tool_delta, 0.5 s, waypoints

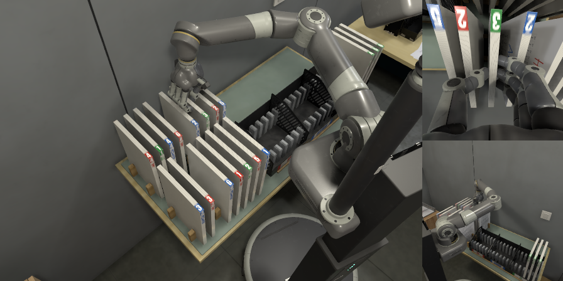R -100 950 852, -5 100 -5, -74 -7 -67, 10, tips 0 -17 175, 30 16 178, 0 16 177, -30 16 178. Base. Camera 1261, -1 82 58, 100 2 0

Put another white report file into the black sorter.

R500506455501500499490t500518491i500489496m500490496r500488496 B500500500
